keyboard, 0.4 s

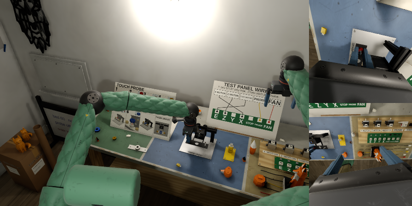R 563 714 910, 0 100 0, 98 0 -18, 110. L 151 996 980, 0 100 0, 40 0 92, 14. Base. Camera 1078, -3 60 80, 100 5 0

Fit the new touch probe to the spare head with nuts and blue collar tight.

L> f2 z13
